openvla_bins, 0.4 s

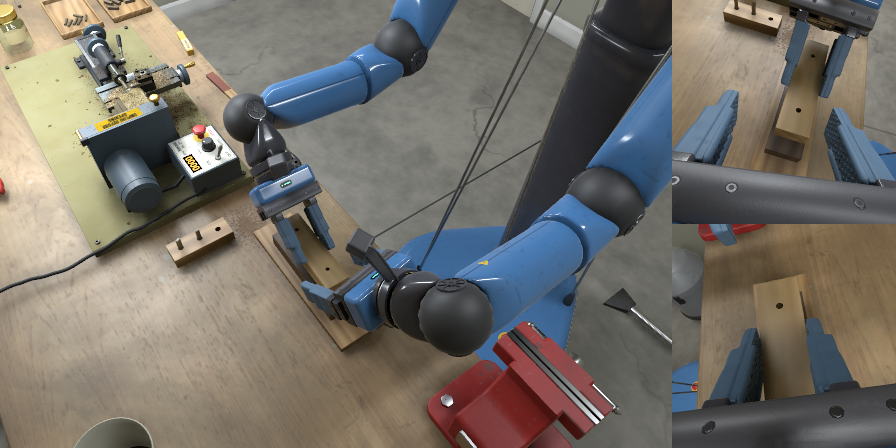R -35 39 815, 44 90 6, -84 43 -33, 39. L -1 68 723, -55 -12 82, 73 -54 41, 76. Camera 754, 0 -61 -79

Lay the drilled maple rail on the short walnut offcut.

128 137 138 128 128 128 79 128 128 128 128 128 128 207
